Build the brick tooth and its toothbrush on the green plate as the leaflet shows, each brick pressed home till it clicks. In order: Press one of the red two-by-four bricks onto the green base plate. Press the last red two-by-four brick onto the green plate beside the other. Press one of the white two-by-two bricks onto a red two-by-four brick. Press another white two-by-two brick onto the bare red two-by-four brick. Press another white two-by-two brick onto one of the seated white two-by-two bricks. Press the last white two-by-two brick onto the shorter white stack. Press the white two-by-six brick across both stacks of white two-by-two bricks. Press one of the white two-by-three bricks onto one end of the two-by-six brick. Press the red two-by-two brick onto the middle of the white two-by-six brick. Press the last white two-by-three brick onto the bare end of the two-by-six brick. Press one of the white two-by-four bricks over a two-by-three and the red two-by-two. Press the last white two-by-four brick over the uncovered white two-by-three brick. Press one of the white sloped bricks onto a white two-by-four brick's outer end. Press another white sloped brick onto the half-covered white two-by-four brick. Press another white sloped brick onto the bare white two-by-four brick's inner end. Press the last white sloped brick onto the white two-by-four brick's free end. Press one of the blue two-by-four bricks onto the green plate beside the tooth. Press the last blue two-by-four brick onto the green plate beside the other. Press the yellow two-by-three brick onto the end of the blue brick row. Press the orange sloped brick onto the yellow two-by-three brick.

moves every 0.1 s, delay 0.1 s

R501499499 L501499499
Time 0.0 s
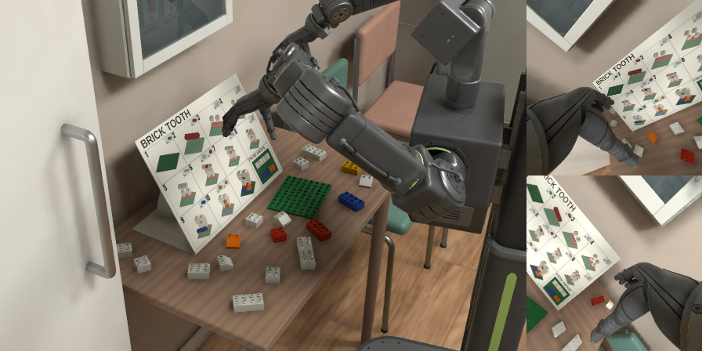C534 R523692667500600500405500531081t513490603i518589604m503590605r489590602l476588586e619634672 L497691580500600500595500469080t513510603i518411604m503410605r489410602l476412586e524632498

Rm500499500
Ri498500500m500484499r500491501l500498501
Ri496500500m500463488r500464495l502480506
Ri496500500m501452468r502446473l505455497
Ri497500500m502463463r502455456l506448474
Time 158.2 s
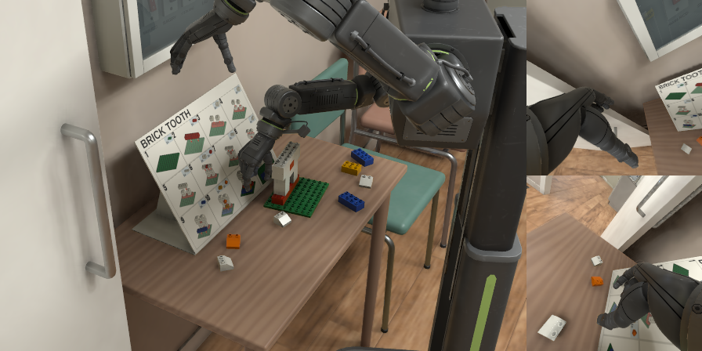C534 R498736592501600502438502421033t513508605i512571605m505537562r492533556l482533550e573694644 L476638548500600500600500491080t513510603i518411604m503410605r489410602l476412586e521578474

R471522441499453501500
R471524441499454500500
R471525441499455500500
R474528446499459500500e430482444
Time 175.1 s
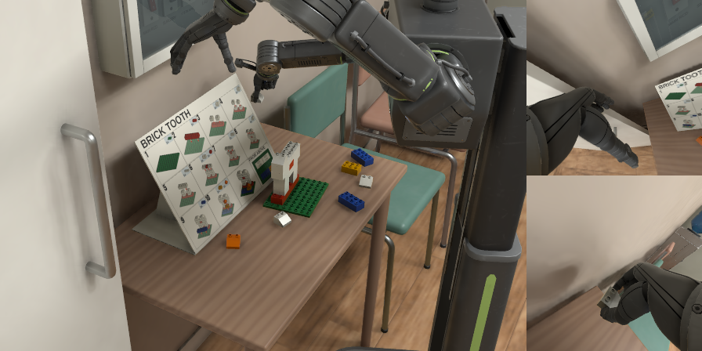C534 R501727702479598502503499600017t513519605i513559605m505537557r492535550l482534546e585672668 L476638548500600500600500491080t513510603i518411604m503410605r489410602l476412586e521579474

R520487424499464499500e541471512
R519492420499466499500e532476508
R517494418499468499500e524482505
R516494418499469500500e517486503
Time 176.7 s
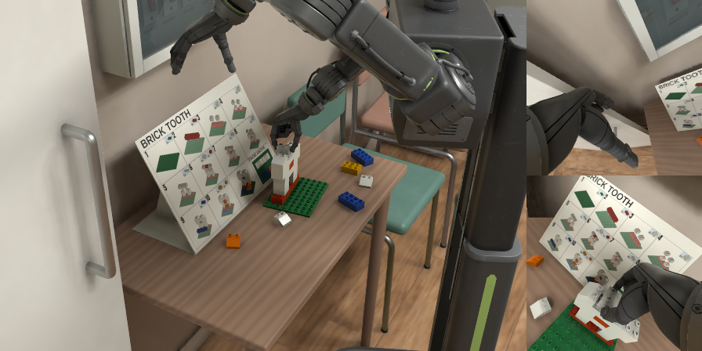C534 R517730629494598480405500530017t513519605i513559605m505537557r492535550l482534546e599660673 L476638548500600500600500491080t513510603i518411604m503410605r489410602l476412586e521578474

hold
R501500499
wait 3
R500499498501499500500
R499500497501498500500t499506499
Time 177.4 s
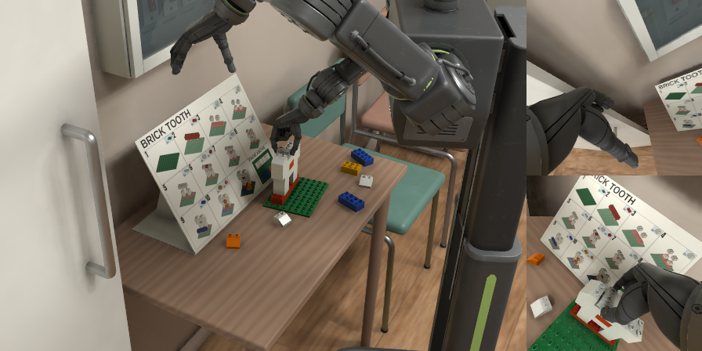C534 R517731629494598480404500529017t513519605i513559605m505537557r492535550l482534546e599661672 L476638548500600500600500491080t513510603i518411604m503410605r489410602l476412586e521578474

R499500497
hold
R500501498500499500500
R501503499
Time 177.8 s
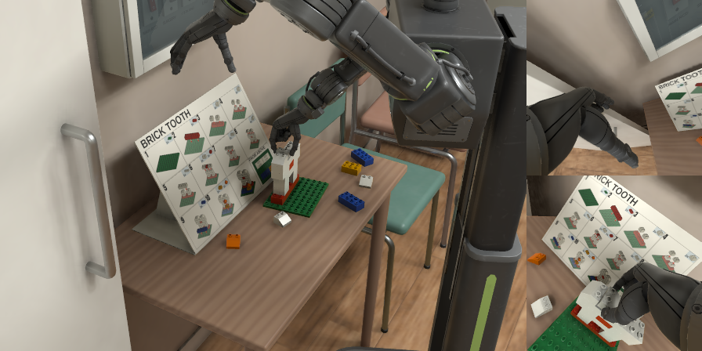C534 R516732628494598481404500528017t511519604i513559605m505537557r492535550l482534546e598661672 L476638548500600500600500491080t513510603i518411604m503410605r489410602l476412586e521578474

R501503499
hold
R501502499
hold
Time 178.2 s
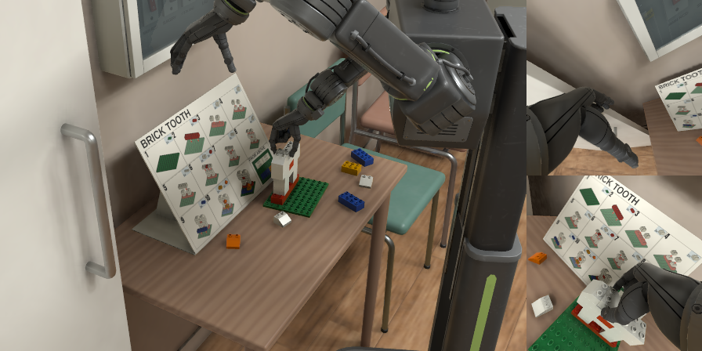C534 R516732628494598481404500527017t512519605i513559605m505537557r492535550l482534546e599662672 L476638548500600500600500491080t513510603i518411604m503410605r489410602l476412586e521578474

hold
Rt501506499
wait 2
R500500500500500501500
R499499501
hold
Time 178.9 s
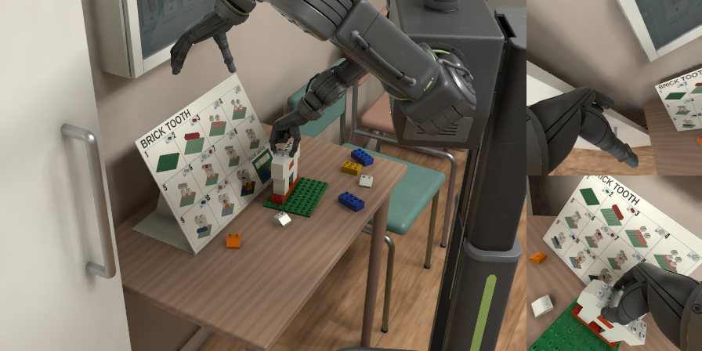C534 R516732628494598481404499527017t513518605i513559605m505537557r492535550l482534546e599662672 L476638548500600500600500491080t513510603i518411604m503410605r489410602l476412586e520578474

R500500500500500501500
R500502500
R501503499
R501504499
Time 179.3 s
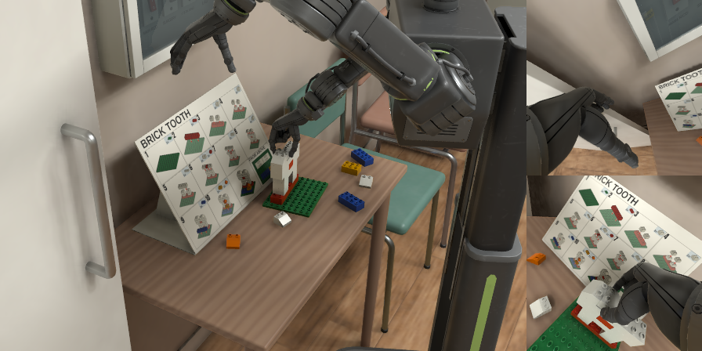C534 R516733629493598481404499527017t513518605i513559605m505537557r492535550l482534546e599662672 L476638548500600500600500491080t513510603i518411604m503410605r489410602l476412586e521578474

hold
hold
hold
hold
hold
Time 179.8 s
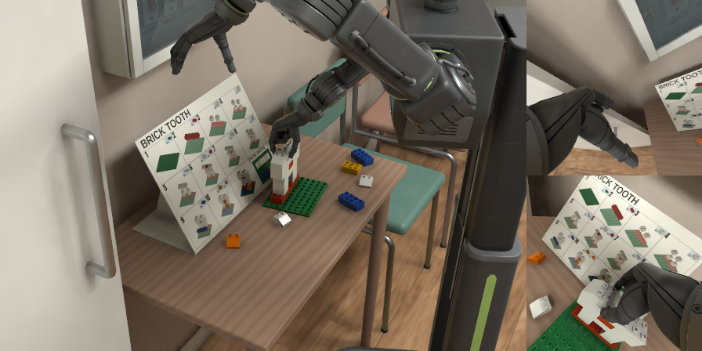C534 R516733629493598481404498527017t513518605i513559605m505537557r492535550l482534546e599663671 L476638548500600500600500491080t513510603i518411604m503410605r489410602l476412586e520578474

hold
R501504500t501517496i502485496
R501507500t502530489i504472488
R501509500t505542479i507461478m500501499r500501499l500501499
R501511499t504542479m500500498r500501498l500501498
R501510499
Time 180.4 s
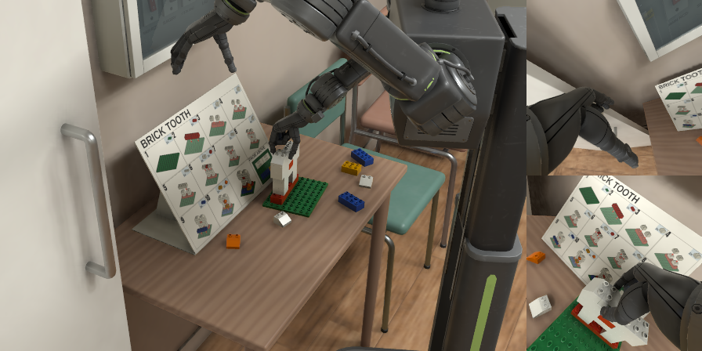C534 R516735629493598481404498527015t514520604i513557605m505537556r492535549l482534545e599664671 L476637548500600500600500491080t513510603i518411604m503410605r489410602l476412586e520578474

Rm500500498r499501498
R500508500t504540479m500501498l500500499
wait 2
R500504500t503532487i505469487
R500500500t501512497i502489497
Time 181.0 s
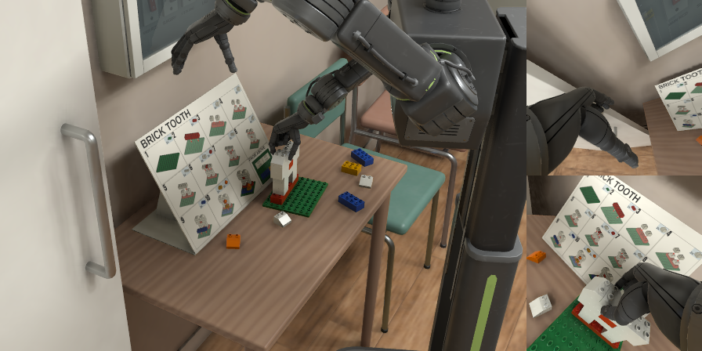C534 R516735628493598481404498527015t514521604i513558604m505538553r491536547l482535543e599664671 L477637548500600500600500491080t513510603i518411604m503410605r489410602l476412586e520578474

R500499500t500499500i500501500
Ri500501500
R501498499t500499500i500502500
R501495499t500499500i500502500
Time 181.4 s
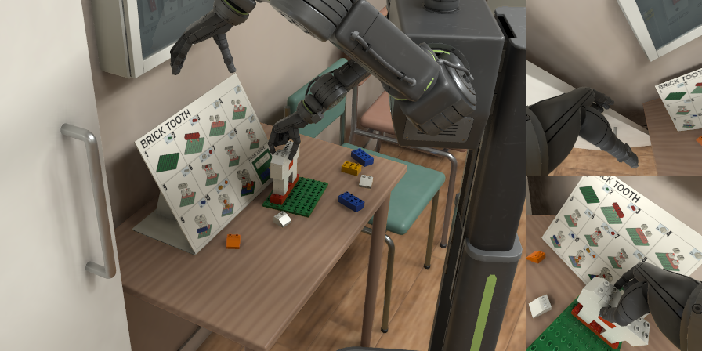C534 R516735629493598481404499527019t514518604i513560605m505538553r491536547l482535543e599664671 L476638548500600500600500491080t513510603i518411604m503410605r489410602l476412586e520578474

R502486499t500495499i500506500m500499502r500499501l500500501
R503479500500497500500t499488500i499512501m500499505r500500503l501498502
R509472502501487500500t499491500i500509500m500500505r500498505l501499504
R514471505502476500500t499495500i500504500m500500505r500499503l500499503e461413533
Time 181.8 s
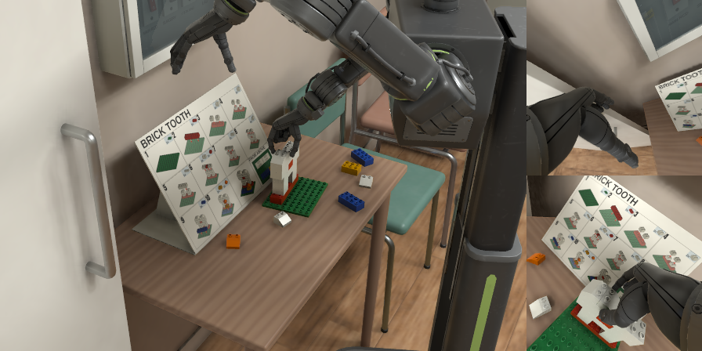C534 R516730629493598480403499526029t514511604i513568605m505537556r491536549l482534544e598657674 L476637548500600500600500491080t513510603i518411604m503410605r489410602l476412586e521578474

R516477502501470500500t499500500m500500505r500500502l500500502
R517487498500468499500r500500502l500500501
R516495497500472498500l500500501
R516498500501476498500l500500501
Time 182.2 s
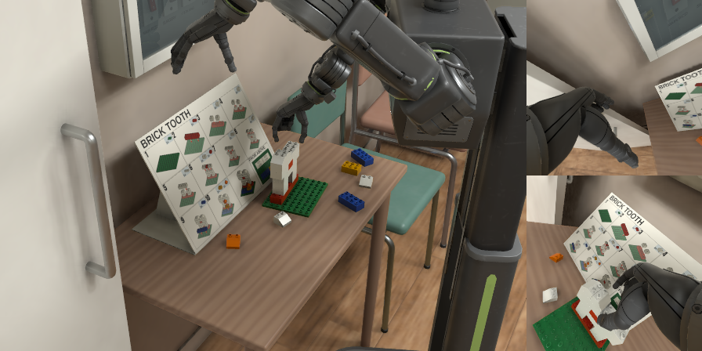C534 R521724630498598481400497495032t513508604i513570605m505537562r491535553l482533547e580629681 L476638548500600500600500491080t513510603i518411604m503410605r489410602l476412586e521578474

R515499503501479499500r500500502l500500501
R515500503501480499500l501500501
R514502503501480500500l501500501
R513502503501480500500r500499501l501500501
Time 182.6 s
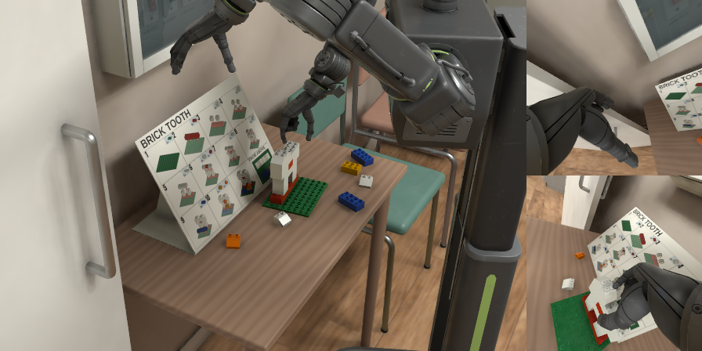C534 R526724631504598482404499471032t512509604i513570605m505537562r491535555l482533548e578624681 L476637548500600500600500491080t513510603i518411604m503410605r489410602l476412586e521578474

R513504503501478500500l500500501
R514504502501476500500
R516506502501473500500
R518508503501469500500
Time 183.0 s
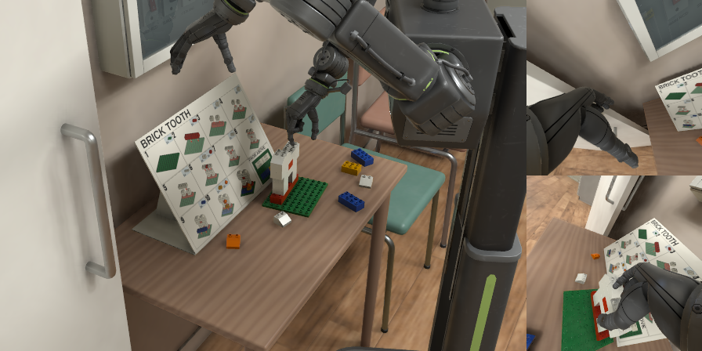C534 R530725632508599485415499448032t512509604i513570605m505537562r491534555l482533549e578623681 L476638548500600500600500491080t513510603i518411604m503410605r489410602l476412586e521578474

R521511504501464500500e502512501
R522514504501460501500
R524516503500458501500
R525519505501457501500e540558495
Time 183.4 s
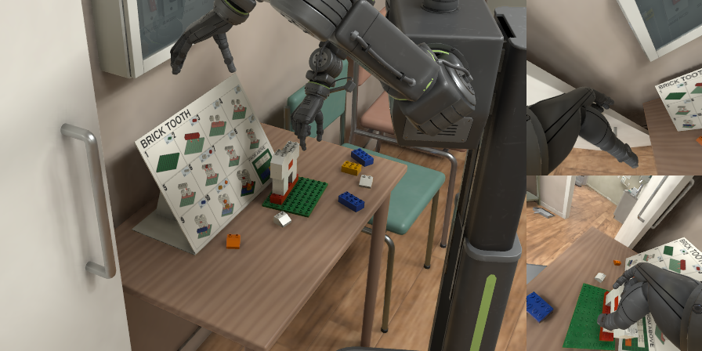C534 R537730633512599490448498415032t512509604i513570605m505537562r491534556l482533550e581629681 L476638548500600500600500491080t513510603i518411604m503410605r489410602l476412586e521578474

R528523508502454500500e543568490
R531527509503450501500
R533528508502446502500
R534527506501444502500
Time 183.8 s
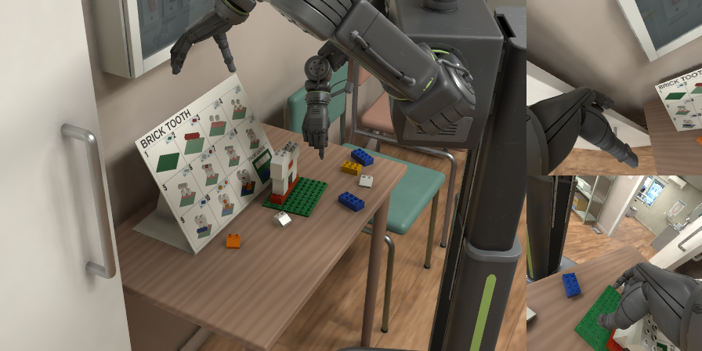C534 R545737636514599498491499400032t512509604i513570605m505537562r491534556l482533550e592649678 L477637548500600500600500491080t513510603i518411604m503410605r489410602l476412586e521578474

R537524507500443503500
R540521508499443504500e494514496
R544518509497443505500e495504499
R545516510495444505500
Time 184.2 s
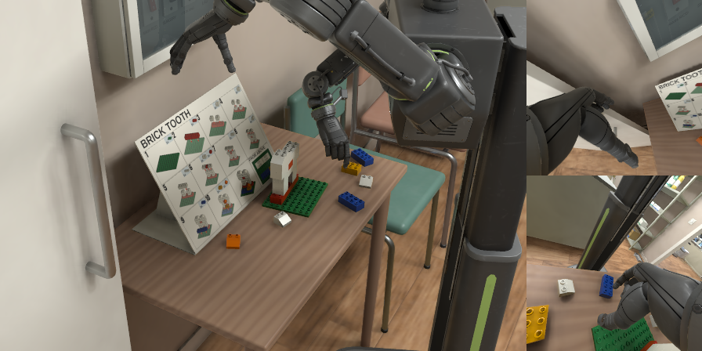C534 R557745639509599505552500414032t512509604i513570605m505537562r491534556l482533550e591656676 L476638548500600500600500491080t513510603i518411604m503410605r489410602l476412586e521578474

R545519511494447505500e498500500
R541522510494452504500e498504499
R530524507496465502500e499509497
R518522503497478501500e501514494
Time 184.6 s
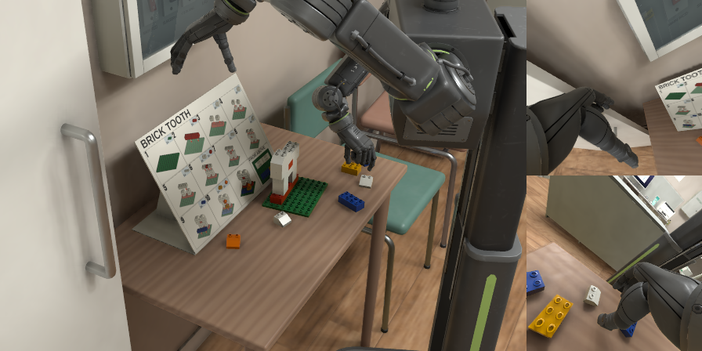C534 R571753643501600501592500460032t512509604i513570605m505537562r491534556l482533550e591656676 L476638548500600500600500491080t513510603i518411604m503410605r489410602l476412586e521579474

R509516501
hold
hold
hold
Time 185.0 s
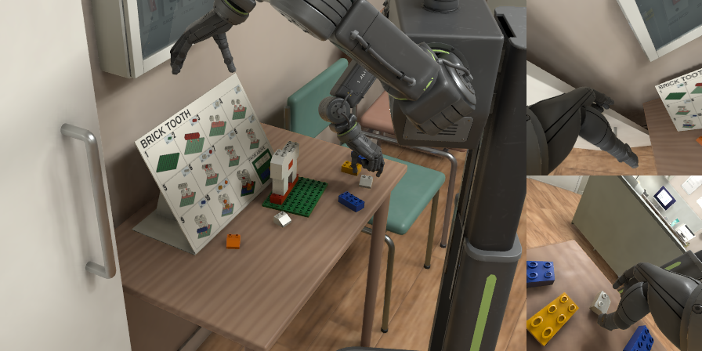C534 R573757643500600500595500469032t512509604i513570605m505537562r491534556l482533550e591659674 L476638548500600500600500491080t513510603i518411604m503410605r489410602l476412586e521578474

hold
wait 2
R500506500t500505500i500495500
R500513500500499500500
R500517500t500505500i500495500e496513495
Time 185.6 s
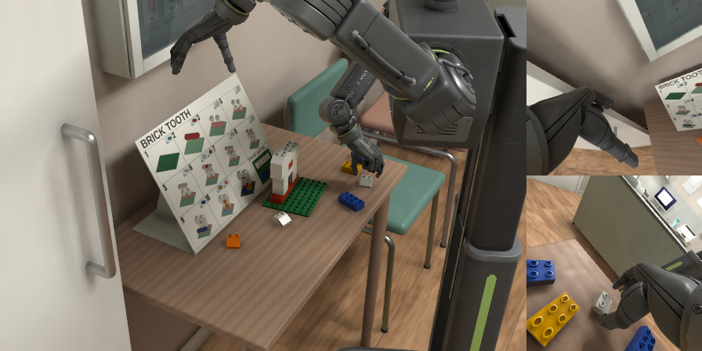C534 R573759643500600500595500469027t512512604i513566605m505537562r491534556l482533550e591661674 L476638548500600500600500491080t513510603i518411604m503410605r489410602l476412586e521578474

R500517499t500504500i500495500e494512495
R500512499t500504500i500496500
Rt500504500
Rt500504500i500496500
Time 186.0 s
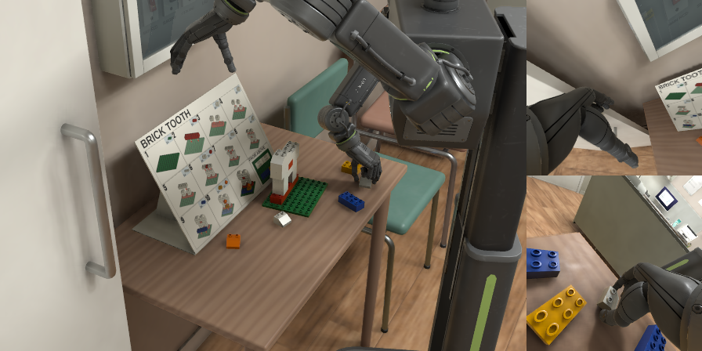C534 R573763643500600500595499470021t513516604i513562605m505537562r491534556l482533550e590664672 L476638548500600500600500491080t513510603i518411604m503410605r489410602l476412586e521578474

Rt501515497i501485497m500500498r500500498l501500499
Rt500502500i500498500m500500501r501500500l501500500
Rt501508499i501492499m500500499r500500498l501500499
Rt501510498i502490498m500500497r500500497l500500498
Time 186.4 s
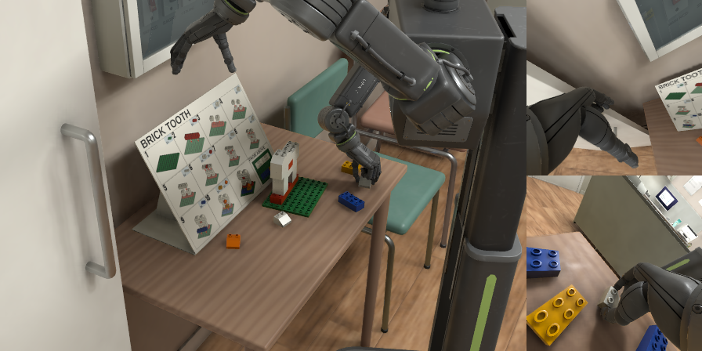C534 R573764643500600500595500470016t513519604i513559605m505537561r492534554l482533549e590664672 L476638548500600500600500491080t513510603i518411604m503410605r489410602l476412586e521578474

Rt501507499i501493499m500500497
Rt500507499i500494499m500500497l500500498
Rt500505499i500495499m500500497r500500498l500500498
Rt500503499i500497499r500501498l500501498
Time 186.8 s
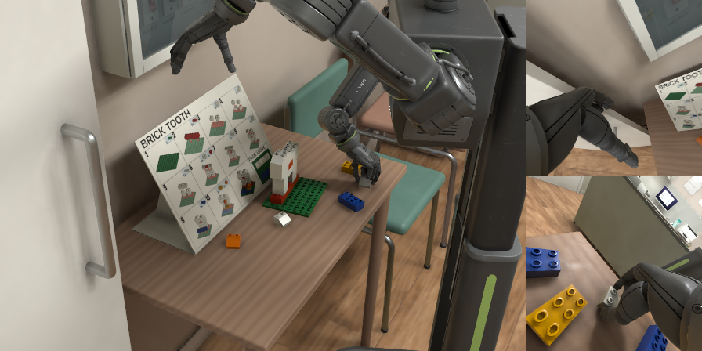C534 R573764643500600500595500470016t513519604i513559605m505537558r492533552l482533546e590664672 L476638548500600500600500491080t513510603i518411604m503410605r489410602l476412586e521578474

Rt500503500m500500499r500501499l500501499
R500500500t500502500i500498500m500500501r500501501l500500501
Rm500500502
Rt500502500i500499500m500500503r500500502l500499502
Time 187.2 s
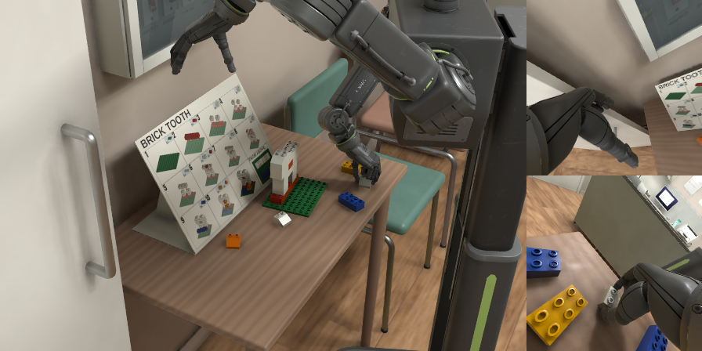C534 R573764643500600500595500470017t512518604i513560605m505537558r492534552l482534547e590664672 L476638548500600500600500491080t513510603i518411604m503410605r489410602l476412586e521578474

Rt500501500r500500502
Rm500500502l501500502
hold
Rm500500501r500500501
R500496499t500504499i500495499
R497489499t501505499i501494499m500500499r500500499l500500499
R486479498m500500498r500500498l500500498e492488507
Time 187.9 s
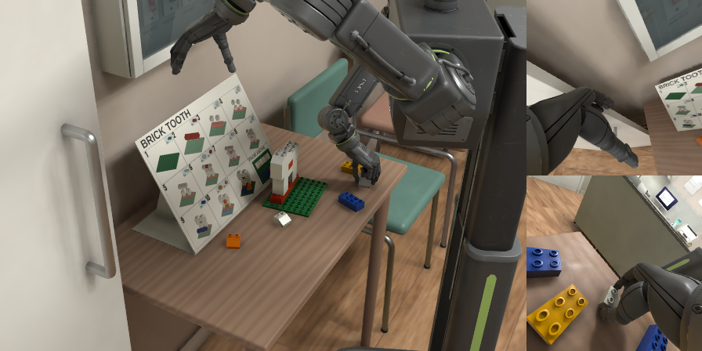C534 R573763643500600500595500470017t512519604i513560605m505537560r492534554l482533549e590664673 L476638548500600500600500491080t513510603i518411604m503410605r489410602l476412586e521578474

R470470496500501500500e482486508
R455462494500502501500t500505499m500500498r500500498l500500498e473485508
R446456494500503500500i500495499e467483508
R445452495r500501498e467482507
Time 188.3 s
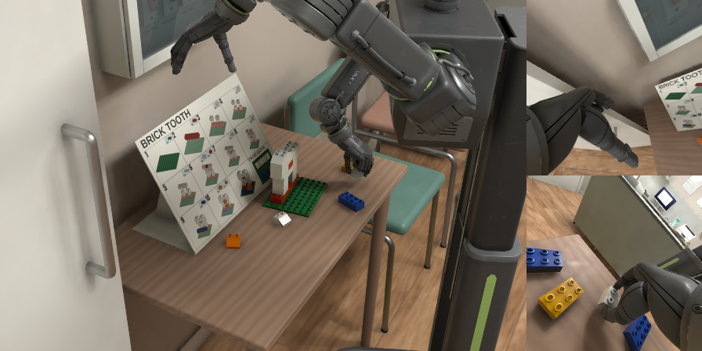C534 R563754642500600500595500468017t513519604i513559605m505537558r492534551l482533546e583659675 L476637548500600500600500491080t513510603i518411604m503410605r489410602l476412586e521578474

R449449497500502500500e466474508
R457448499500502500500e467466508
R464449501e469462507
R469451501500502500500e473459506
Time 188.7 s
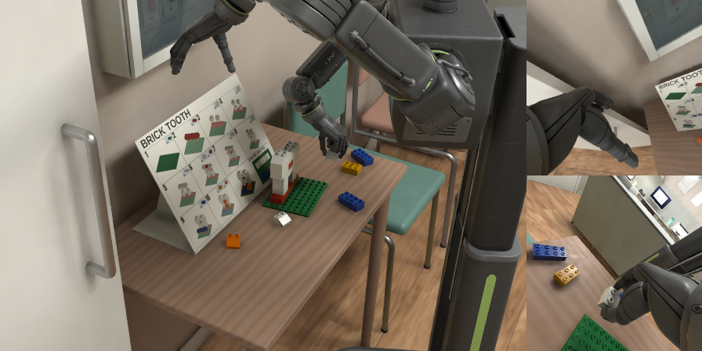C534 R545736642500600500594500466017t513519604i513559605m505537557r492535550l482533546e572649678 L476638548500600500600500491080t513510603i518411604m503410605r489410602l476412586e521578474

R470453501500502500500e473461503
R465456498500503500500e468463499
R455460494500503500500e460466494
R451477490500503500500e451478487
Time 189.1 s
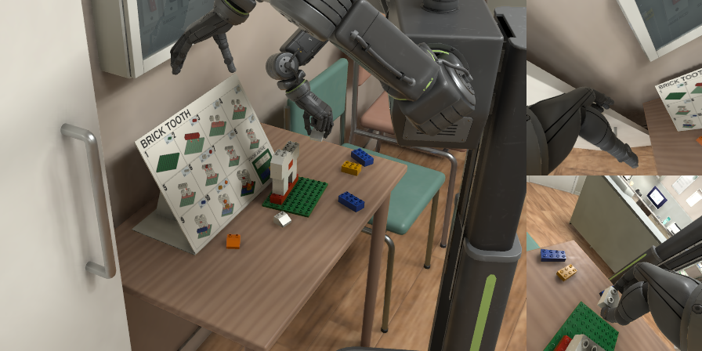C534 R536723641500600500593500464016t513519604i513559605m505537557r492535550l482533546e563637678 L476638548500600500600500491080t513510603i518411604m503410605r489410602l476412586e521578474

R455504488500503500500e448491482
R467525489e455505481
R481532493e468513484
R492528496
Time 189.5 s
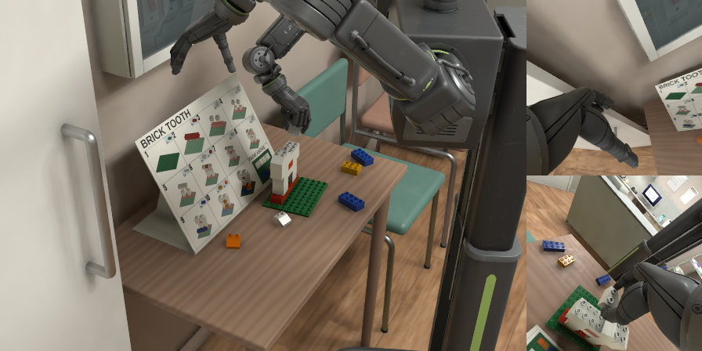C534 R521726638501600500592499461017t513519604i513559605m505537557r492535550l482533546e548636673 L476638548500600500600500491080t513510603i518411604m503410605r489410602l476412586e521578474

R498521498
R501513499
hold
R501502499
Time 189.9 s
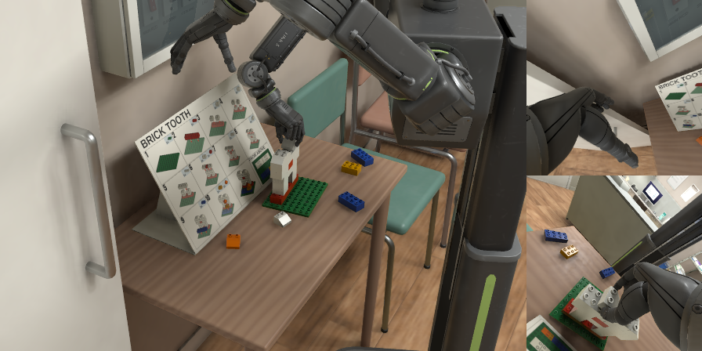C534 R521731638500600499592500461016t513519604i513559605m505537557r492535550l482533546e545639671 L476637548500600500600500491080t513510603i518411604m503410605r489410602l476412586e521578474

hold
hold
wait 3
R499499498501500499500
R497500497501499499500
